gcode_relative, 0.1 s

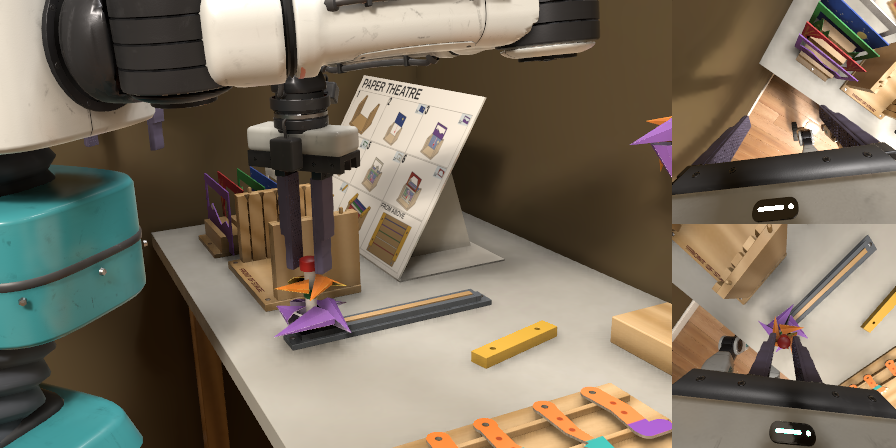R 326 -198 108, 0 0 -100, -9 -100 0, 30. L 514 239 203, 0 0 -100, 0 -100 0, 128. Base. Camera -422 -598 416, 86 41 -30, 42 -91 -4

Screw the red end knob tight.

T1 G91 G1 X-0.1 Y-0.3 Z-0.2 A0.0 B0.0 C10.4 S15.0
